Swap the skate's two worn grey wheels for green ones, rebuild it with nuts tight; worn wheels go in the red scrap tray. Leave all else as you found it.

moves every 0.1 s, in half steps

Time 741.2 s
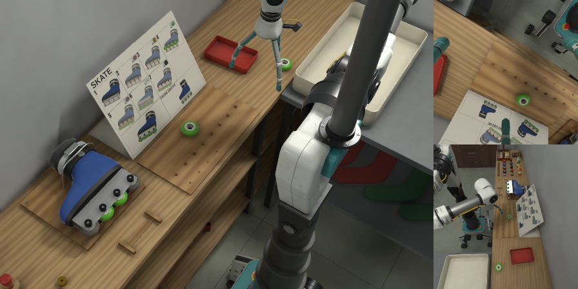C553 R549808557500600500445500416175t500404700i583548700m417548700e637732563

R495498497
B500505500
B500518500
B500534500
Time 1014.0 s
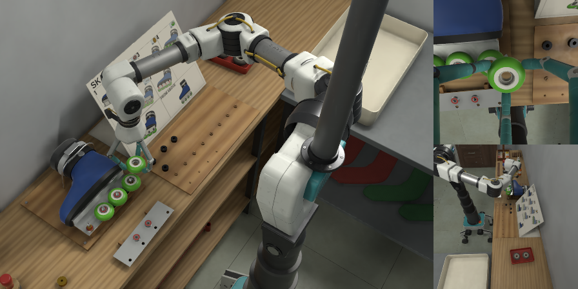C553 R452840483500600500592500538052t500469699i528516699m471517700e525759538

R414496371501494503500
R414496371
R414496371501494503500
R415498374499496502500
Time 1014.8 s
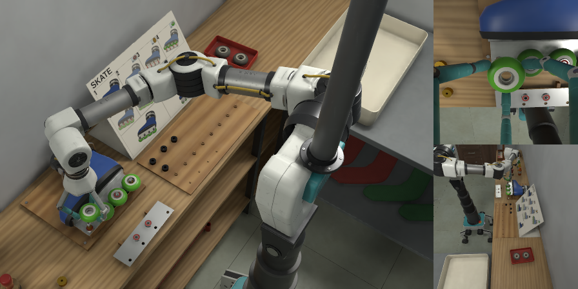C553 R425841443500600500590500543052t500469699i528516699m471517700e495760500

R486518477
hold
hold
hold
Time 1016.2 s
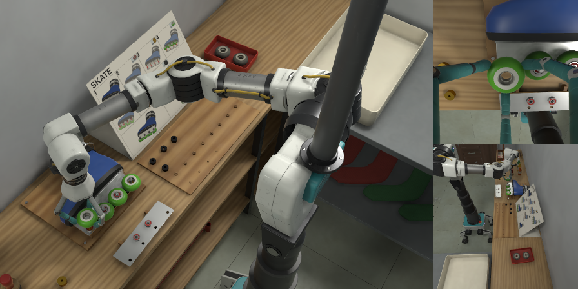C553 R424844442499600500590501543052t500469699i528517699m471517700e494762497

R500534493i485491496m516492496
R500538496
R502538497
R502536497
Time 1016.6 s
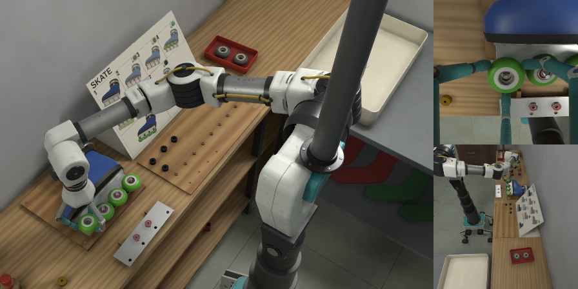C553 R424851441501600500590500543052t500469699i528516699m471517700e494765495

R500532496
R502528497
R501516498
R501506498
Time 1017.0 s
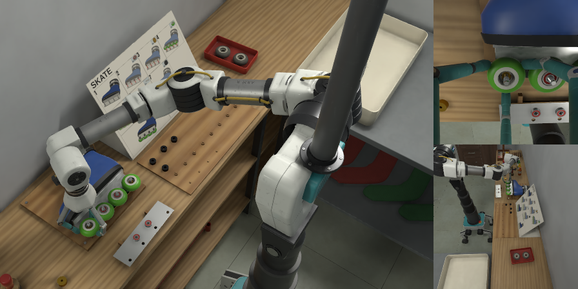C553 R424856441501600500590500543052t500469699i528516699m471517700e494768494

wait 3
Rt500505499i492496498m508495498
Rt500499500i500500501m500500501
Ri501500500m499500500
Rt500499500i501501500m499501500
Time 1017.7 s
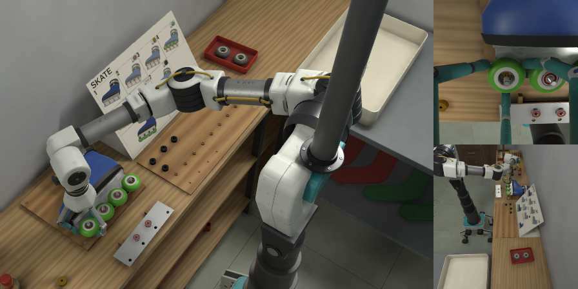C553 R424856441500600500590500543056t500467699i530517700m469518700e494768494

Rt500498500i501501499m499501499
Rt500497500i502501500m498501500
Rt500497500i502501500m498501500
Ri502501500
Rt500498500
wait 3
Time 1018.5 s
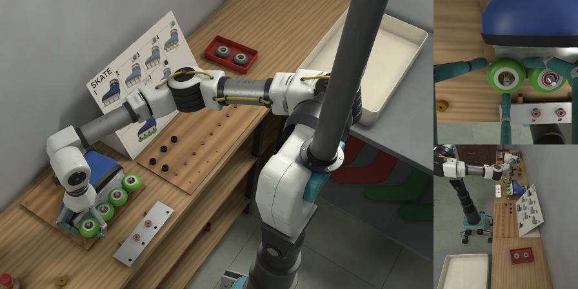C553 R424856441500600500590500543063t500463699i532519699m467519700e494768494

R501484498
R501464498
R504438498
R515424498
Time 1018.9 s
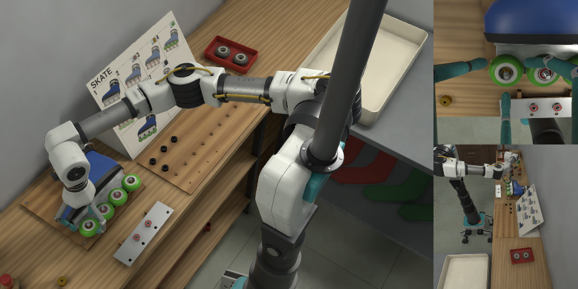C553 R424849441500600500590500543063t500463699i532519699m467519700e494765495

R553434501
R590456510
R612480511500498500500
R609490512
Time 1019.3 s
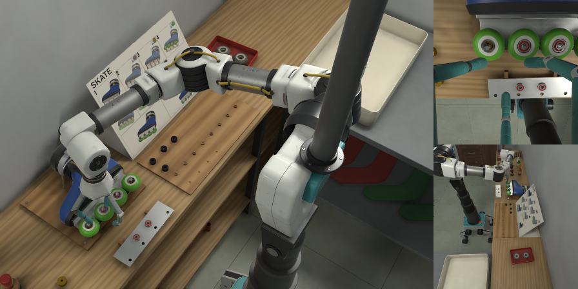C553 R439842443499600500590501544063t500463699i532519699m467519700e498762507

R588496509
R562498505
R535500500
hold
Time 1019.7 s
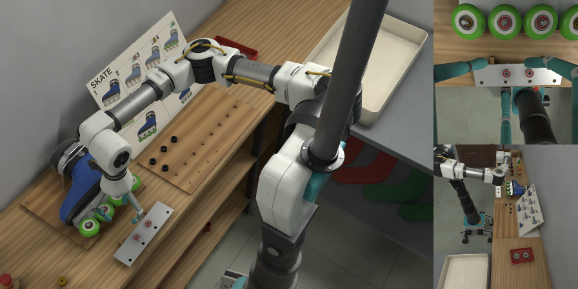C553 R449842444499600500590501544063t500463699i532519699m467519700e503762515

hold
R499498497501500498500
hold
Rt500499501i501500500
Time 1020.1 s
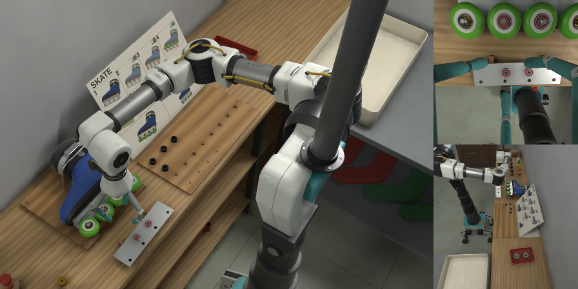C553 R449842444500600500590500544063t500462699i533519699m467519700e503762514

Rt500491503i508504502m493504502
Rt500472504i524514504m476513504
Rt500456502i539523502m461522502
Rt500456497i539523497m460523497
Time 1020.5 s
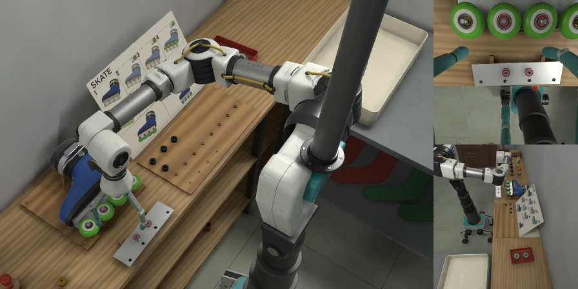C553 R449842444500600500590500544141t500423703i566538703m434538704e503762514

Rt500472496i525515496
Ri511506497m489506497
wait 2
R502500497t500503500i498499500m502499500
R502502497t500509500i493496500m507496500
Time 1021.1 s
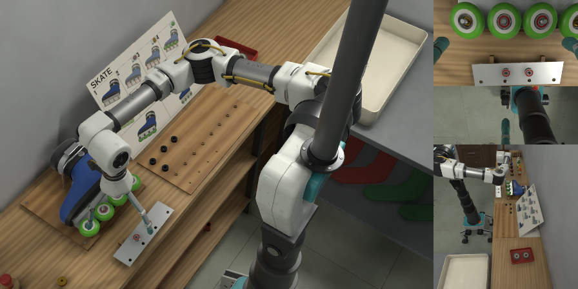C553 R449842444500600500590500544175t500404700i583548699m418547700e503762514

R503502495t500512500i489494500m510494500
R503502495t500511500i490494500m510495500
R503502495t500511500i490494500m509495500
R505504496t500511500i490494500m509495500
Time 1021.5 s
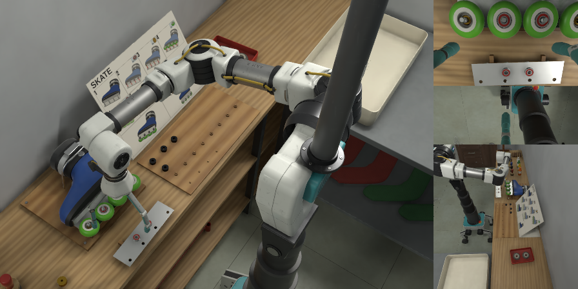C553 R450842444500600500590500544147t500420700i569540700m431540700e503763514

R505504496t500511500i490494500m509494500
R505504496t500511500i490494500m509494500
R503504495t500511500i490494500m509495500
R503504495t500511500i490494500m510495500
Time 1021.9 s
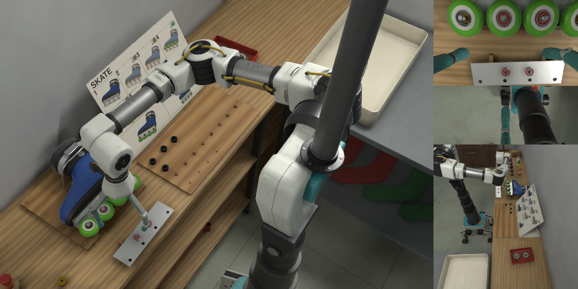C553 R450843444500600500590500544117t500436700i555532700m443533700e503763514

R503504495t500511500i490494500m510495500
R505504496t500511500i490494500m510494500
R506504494t500511500i490494500m510494500
R506504494t500512498i490494496m510494500
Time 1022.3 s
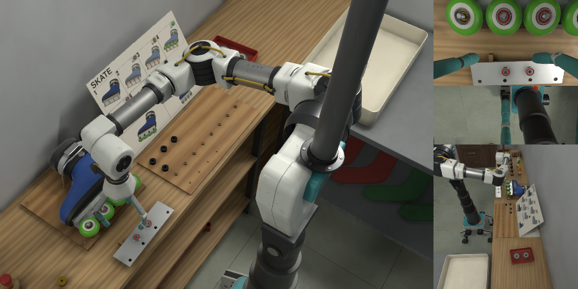C553 R451844443500600500590500544087t500450700i542524700m456526700e504764514

R504506493t500512487i489494485m510494492
R504506493t500512476i490494475m510494481
R506506494t500512472i490495474m510494471
R506506494t500511482i492495484m509495477
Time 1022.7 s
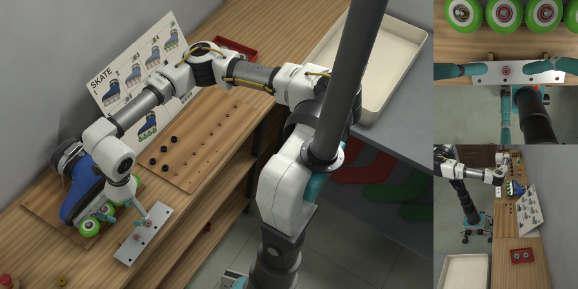C553 R451846442500600500590500544051t500468675i526515674m471516679e504765514

R505506496t500509493i493496494m509495488
R505506496t500503498i497498498m503498496
R505506496t500505498i494497497m506497497
R506506494t500501500i499500500m501500500
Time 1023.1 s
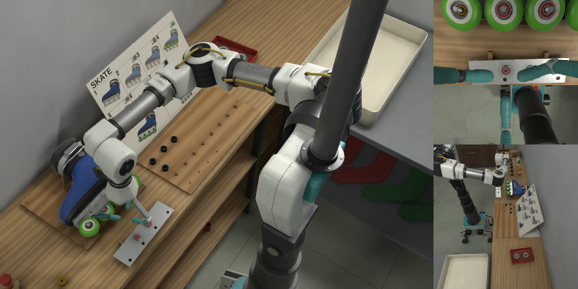C553 R452847442500600500590500544034t500477666i519511666m479512666e504765514

R506506494t500503500i497499500m503498500
R504506493t500499501i501501501m500500501
R504506493m500500501
R506506494
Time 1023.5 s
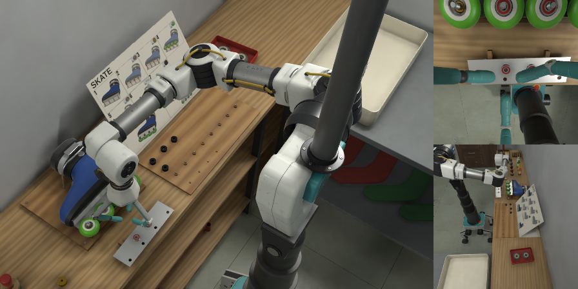C553 R453848441500600500590500544031t500478667i518511667m481511667e504766514

R506506494i501500501
R506506494
R504506493
R504506493
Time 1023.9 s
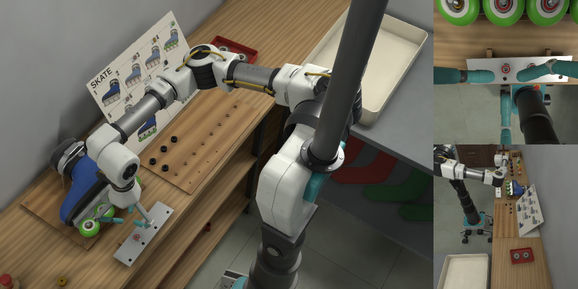C553 R454850441500600500590500544032t500478667i519511668m481511668e504767514

R506506494
R506506494
R506504494
R505504496
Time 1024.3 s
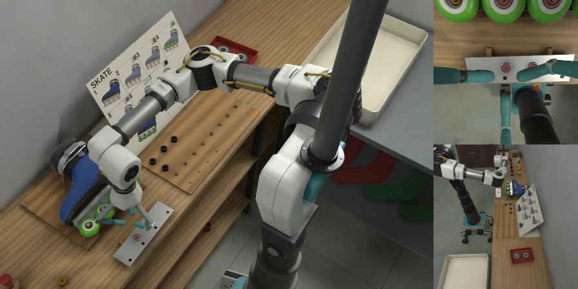C553 R455851440500600500590500544032t500478667i519511668m481511668e504768513

R505504496
R505506496
R504506493
R504506493
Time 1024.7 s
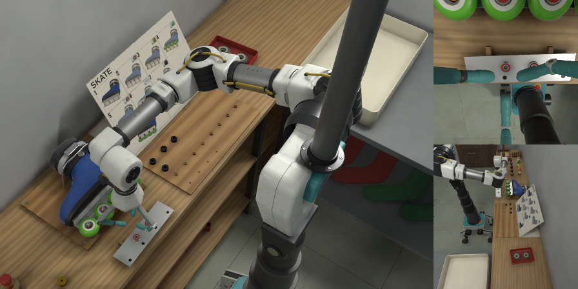C553 R456852440500600500590500544032t500478667i519511668m481511668e505768513

R504508493
R505512496
R505520496
R505526496
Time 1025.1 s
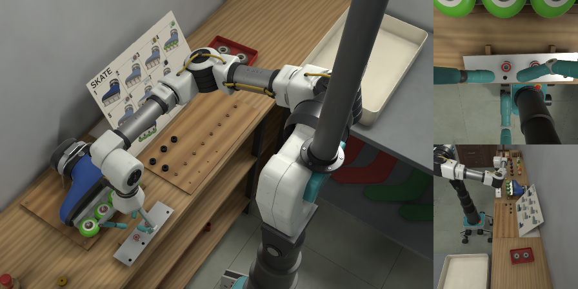C553 R456854439500600500590500544032t500478667i519511668m481511668e505769513

R505532496
R503536495
R503538495
R503538495
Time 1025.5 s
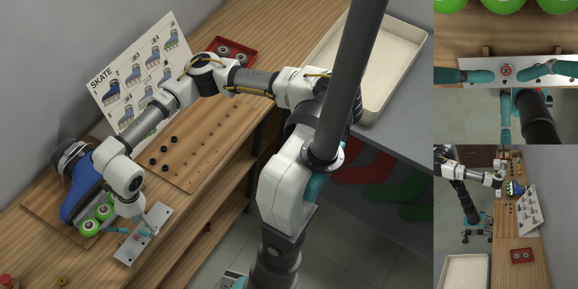C553 R457860439500600500590500544032t500478667i519511668m481511668e505773512

R505536496
R505532496
R502524497
R502516497
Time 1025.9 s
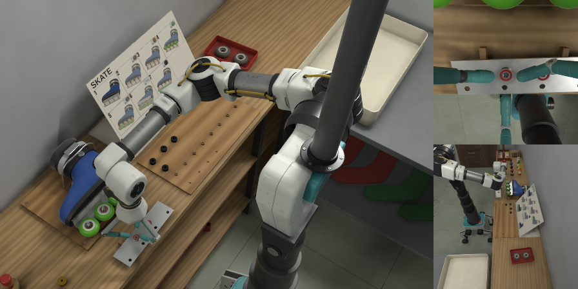C553 R457866439500600500590500544032t500478667i519511668m481511668e506776511

R502508497
hold
hold
hold
R501508498
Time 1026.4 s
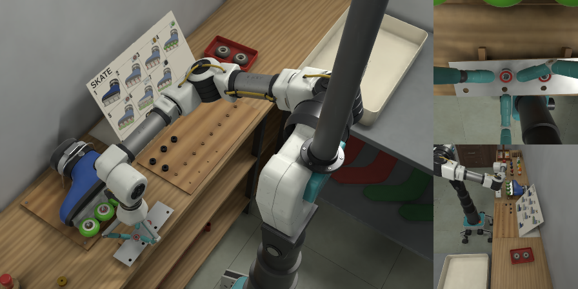C553 R457868439500600500590500544032t500478667i519511668m481511668e506776511

R501520498
R500528500
R498526499
R498518499
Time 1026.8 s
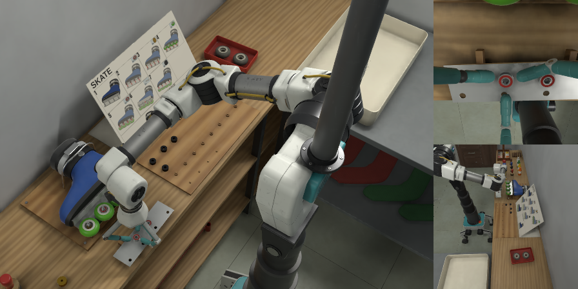C553 R457872439500600500590500544032t500478667i519511668m481511668e507778510

hold
hold
Rt500502500i497499500m502498500
Rt500505500i495497500m504497500
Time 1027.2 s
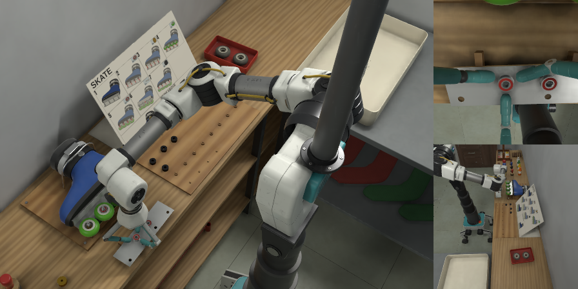C553 R457873439500600500590500544029t500479667i518511668m482510668e507779509

Rm504497500
Rt500505500i496497500m505498500
Rt500505500i496497500m505498500
Rt500505500i495498500m505498500
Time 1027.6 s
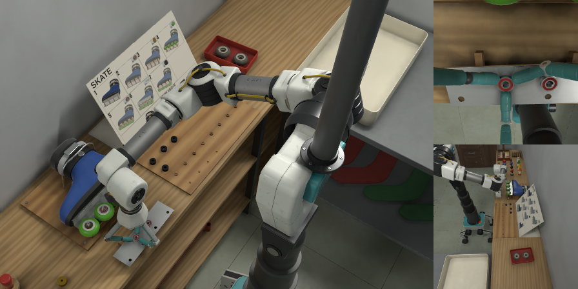C553 R457873439500600500590500544018t500485668i514507668m486508668e507779509

Rt500501499i497499498m502499498
Rt500503497i495497496m505497496
hold
Rm504497498
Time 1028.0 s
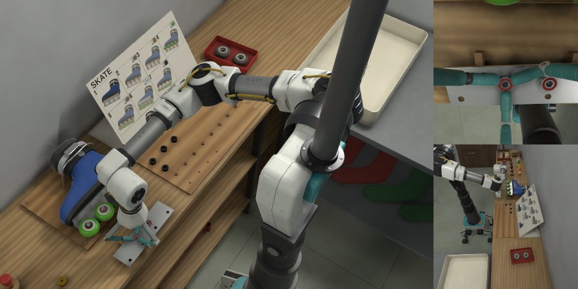C553 R457873439500600500590500544017t500485666i513507667m487508667e507779510

Ri496498498
Rt500502499
hold
hold
R501482498
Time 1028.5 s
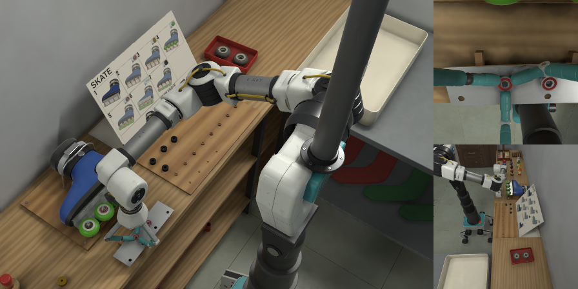C553 R457873439500600500590500544016t500486666i512507667m487507667e507779510

R501464498
R499436497t500503499i496498498m504498498
R497418498
R477402500
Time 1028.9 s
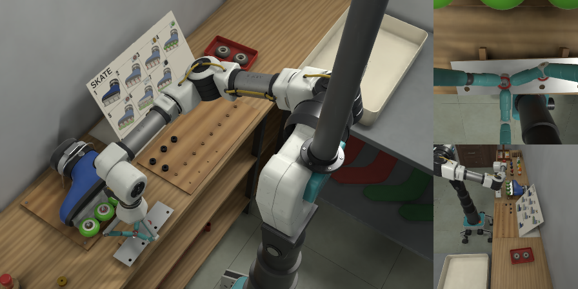C553 R457864439500600500590500544014t500486666i511507666m488506666e506774511

R450402502
R412430503
R380464505
R368490507
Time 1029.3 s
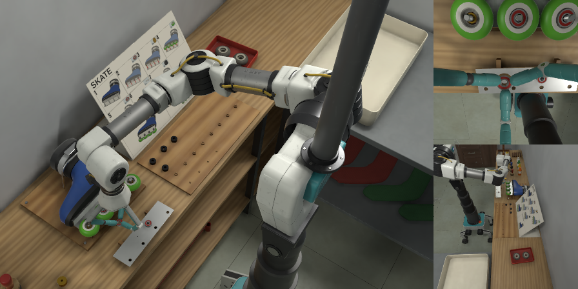C553 R444851440500600500590500544014t500486666i511507666m488506666e500767507

R374498508
R405506506
R441514502
R472514500
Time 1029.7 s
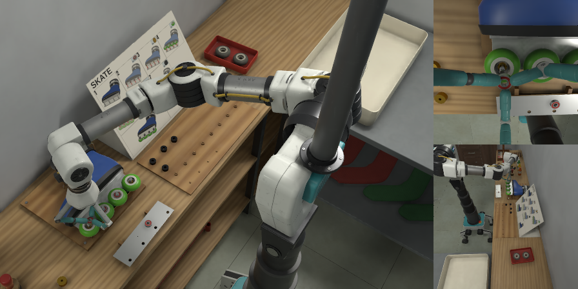C553 R426852441501600500590499544014t500486666i511507666m488506666e495766496

hold
hold
R501498498
hold
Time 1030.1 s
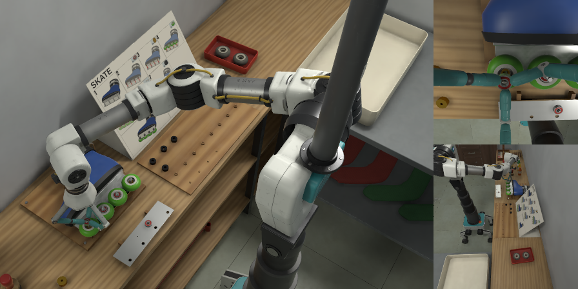C553 R425853441500600500590500544014t500486666i511507666m488506666e494766495

hold
R501504498501500503500
R501510498
R502514497
R501516498
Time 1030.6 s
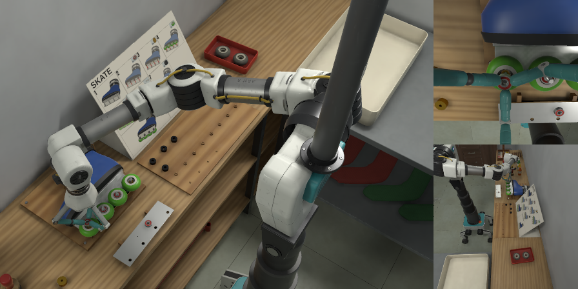C553 R425855441499600500590501544014t500486666i511507666m488507666e495767495

R501518498
R499518497
hold
hold
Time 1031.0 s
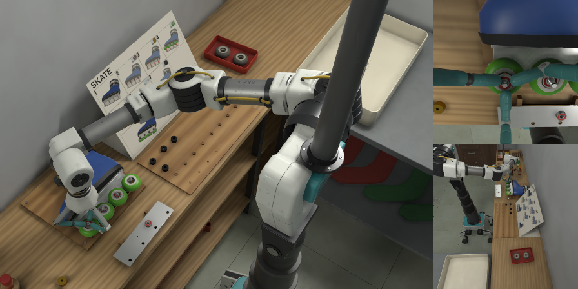C553 R425857441499600500590501544014t500487666i511507666m488507666e495768495

hold
R499500497t500502499i497498499m503498499
Rt500501500i499499500m501499500
Rt500499500i501500500m499500500
Rt500498500i501501500m499501500
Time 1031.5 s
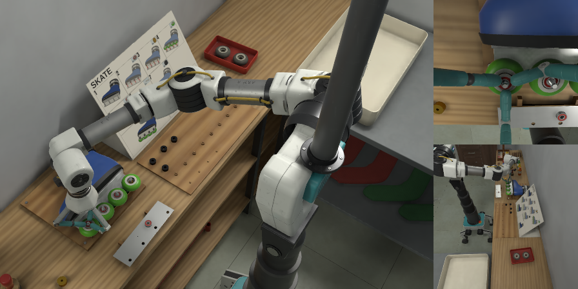C553 R425858441499600500590501544015t500487666i512507667m488507667e495768494

Rt500497500i502501500m498501500
Rt500495500i505503500m496503500
Rt500495501m496502500
hold
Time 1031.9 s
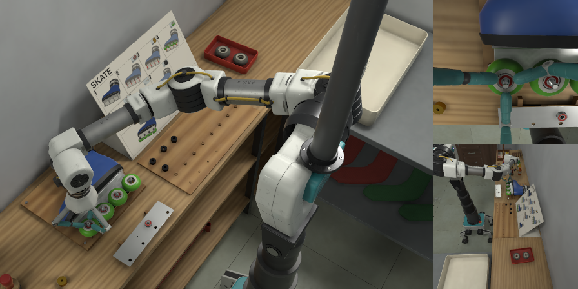C553 R424858441499600500590501544025t500481666i516510667m484510667e495768494

Ri501500501
R501492498t500499501i501500501
R501486498t500502501i498499501m502499501
Rt500504500i496497500m504498500
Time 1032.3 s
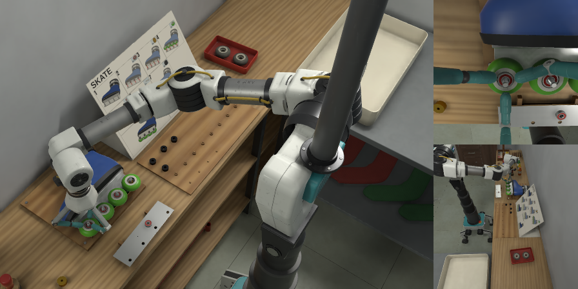C553 R424856441499600500590501544025t500481668i516510668m484509667e495768495

Rt500505500i496497500m504498500
Rt500505500i496497500m504498500
Rt500502499i497499499m503498499
Rt500502500i498499500m501499500
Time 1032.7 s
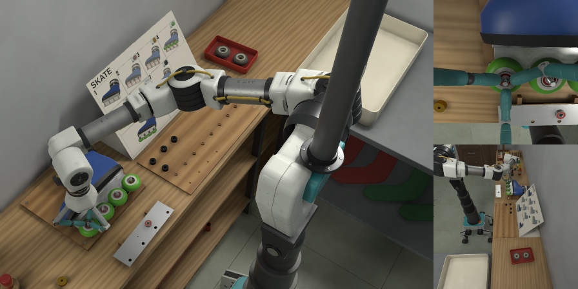C553 R424856441499600500590501544014t500486667i511507667m489507667e495768495

Rt500502499i498499499m502499499
R500502496t500504498i496497498m504498498
R500506496t500500501i500500501m500500501
R500508496
R501508498i502502501
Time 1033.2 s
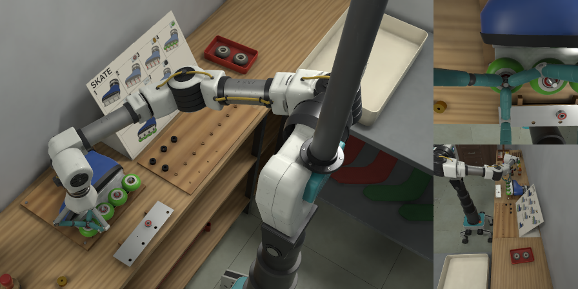C553 R424857441499600500590501544011t500488667i510506668m490506667e495768494

R501506498t500499500i501501500
R501506498
R501504498
R501504498
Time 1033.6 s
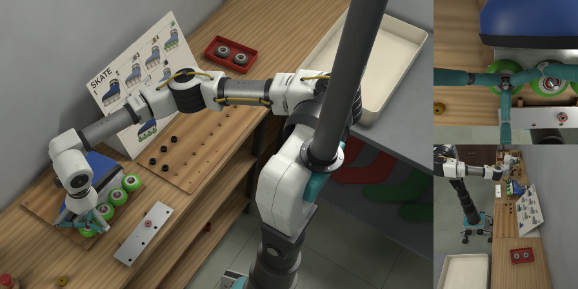C553 R424858441499600500590501544013t500487668i511507667m489506668e495769494

hold
hold
hold
R502482497
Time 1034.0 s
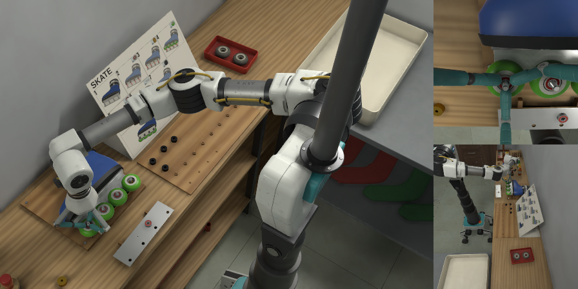C553 R424859441499600500590501544013t500487667i511507667m489506668e495769494

R505466499t500497500i503501500m497501500
R524454503t500492500i508504500m493504500
R550458509t500491500i508504500m492505500
R586470517i505503500
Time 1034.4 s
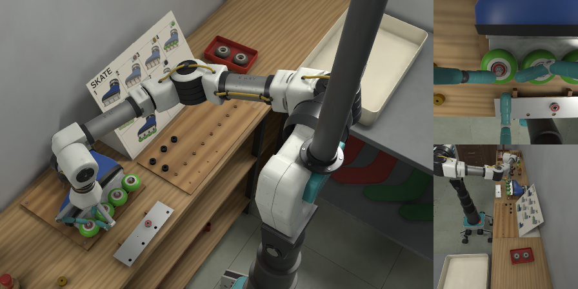C553 R429852442499600500590501544030t500478668i519510668m482511668e496766499

R615486522t500498500
R632496528
R637502529
R632514526499502497500
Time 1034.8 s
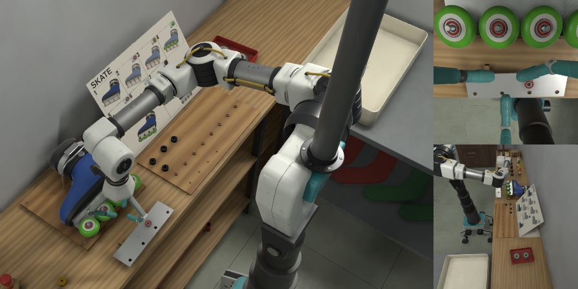C553 R451851447498600500590502544032t500477668i519511668m480511668e505766515

R618532522
R582560515
R543578507
R512576500
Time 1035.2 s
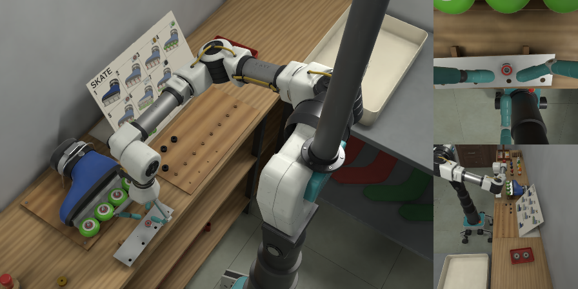C553 R465862450499600500590501543032t500477668i519511668m480512668e513771523

R502560497
R500532496
R502514497
hold
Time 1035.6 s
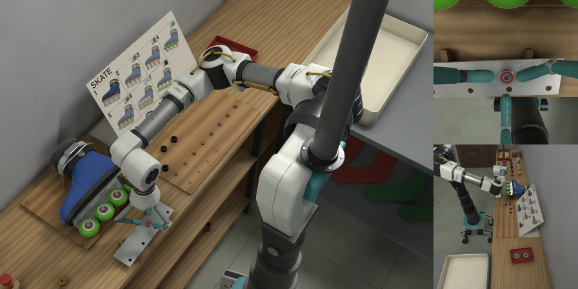C553 R465868450499600500590501543032t500477668i519511668m480512668e514775522

hold
hold
R501508498
R500518500
R500526500501500498500
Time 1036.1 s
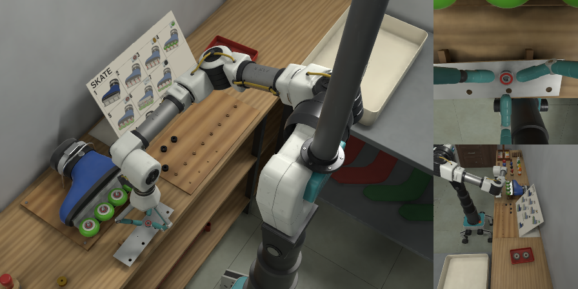C553 R465869450499600500590501543032t500477668i519511668m480512668e514776522

R501524498
R501516498
hold
hold
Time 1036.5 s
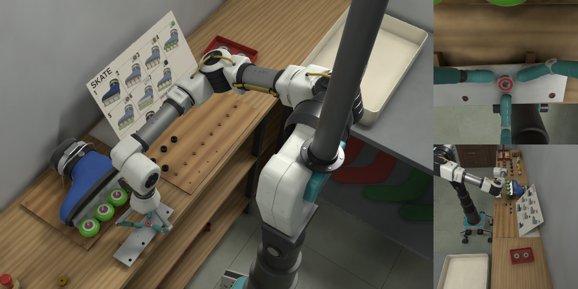C553 R465873451500600500590500543032t500477668i519511668m480512668e515777521

Rt500503500i497499500m503498500
Rt500505500i495498500m505497500
Rt500505500i496498500
R499498497t500505500i496497500m505497500
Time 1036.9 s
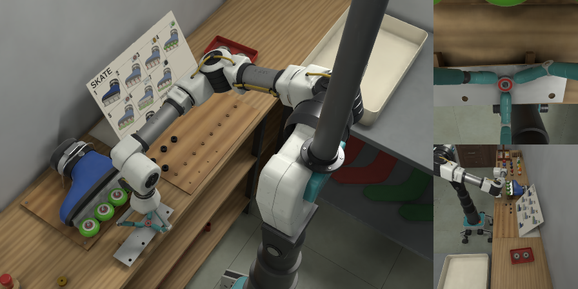C553 R465873451500600500590500543023t500482668i515509668m485509668e515777521

Rt500505500i496497500m505497500
Rt500505500i496497500m505497500
Rt500501498i498499498m502499498
Rt500503497i495497496m505497496
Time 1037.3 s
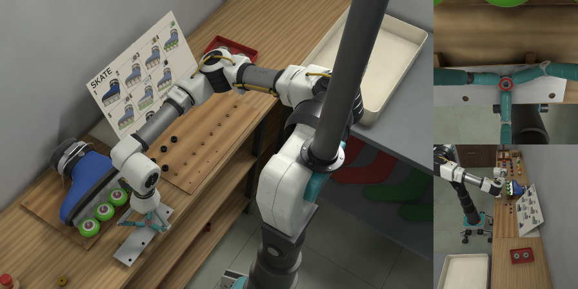C553 R465873451500600500590500543018t500485668i513508668m487508669e514777521

hold
Ri496498498
hold
hold
